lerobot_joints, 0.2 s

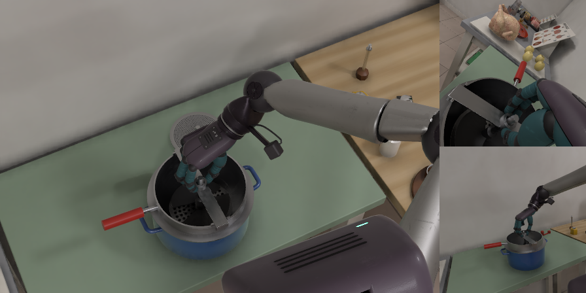R joints 30 58 70 92 -11 56 -80, 466 235 145, -5 12 -99, -33 94 12, 19, tips 14 29 124, 24 63 125, 6 62 125, -10 43 56, -22 42 51. Torso joints 722. Camera -263 298 1364, 55 -8 -83, -12 -99 1
{"j1.pos": 30.4, "j2.pos": 57.9, "j3.pos": 70.5, "j4.pos": 92.4, "j5.pos": -10.9, "j6.pos": 55.6, "j7.pos": -79.7, "grip.pos": 19, "thumb_x.pos": 14.1, "thumb_y.pos": 28.6, "thumb_z.pos": 123.7, "index_x.pos": 23.6, "index_y.pos": 62.9, "index_z.pos": 125.3, "middle_x.pos": 6.2, "middle_y.pos": 61.6, "middle_z.pos": 124.8, "ring_x.pos": -9.9, "ring_y.pos": 42.8, "ring_z.pos": 56.0, "little_x.pos": -21.9, "little_y.pos": 42.0, "little_z.pos": 50.7, "t1.pos": 722.4}

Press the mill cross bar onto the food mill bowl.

{"j1.pos": 30.4, "j2.pos": 57.8, "j3.pos": 70.6, "j4.pos": 92.4, "j5.pos": -10.9, "j6.pos": 55.7, "j7.pos": -79.7, "grip.pos": 24, "thumb_x.pos": 14.1, "thumb_y.pos": 25.6, "thumb_z.pos": 123.7, "index_x.pos": 23.6, "index_y.pos": 65.9, "index_z.pos": 125.3, "middle_x.pos": 6.2, "middle_y.pos": 65.5, "middle_z.pos": 124.8, "ring_x.pos": -10.0, "ring_y.pos": 43.1, "ring_z.pos": 55.9, "little_x.pos": -21.3, "little_y.pos": 41.5, "little_z.pos": 51.0, "t1.pos": 722.5}
